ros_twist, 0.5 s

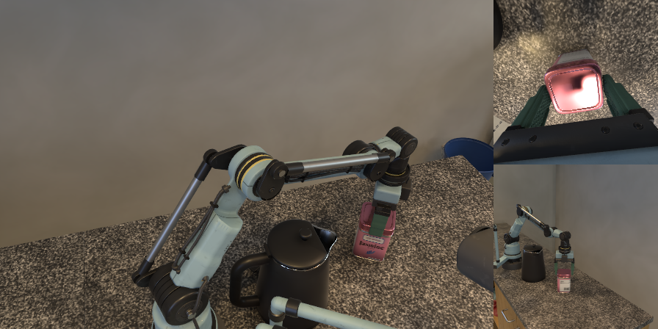R 427 -235 115, 0 0 -100, 98 19 0, 81. Camera -309 -300 862, 66 36 -66, 49 -87 0

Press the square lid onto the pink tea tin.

twist: {linear: {x: 0.001, y: -0.001, z: -0.001}, angular: {x: 0.00, y: 0.00, z: 0.00}}
gripper: {position: 0.071}
